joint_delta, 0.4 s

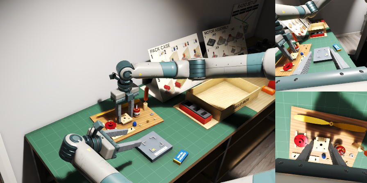R joints 60 26 -58 70 -121 96 69, 718 -235 33, -1 0 -100, -57 -82 0, 57. L joints 49 10 -32 59 -80 104 -85, 610 -9 137, -49 -79 -37, -85 53 0, 70. Torso joints 748. Base. Camera 392 681 835, 23 -80 -56, -95 -31 5

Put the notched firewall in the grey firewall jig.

R516506505519512525510495 B500500500
